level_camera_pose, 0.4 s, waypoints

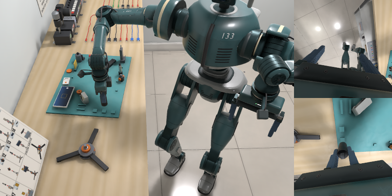R -202 916 904, 1 100 0, -8 0 100, 28. L 311 652 532, 0 100 0, -85 0 53, 110. Base. Camera 1025, 0 71 70, 100 0 0
R450729476501600500492500600028 L578663383500600500415500553110 B500500500

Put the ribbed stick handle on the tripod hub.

R440724438500600500475500597000
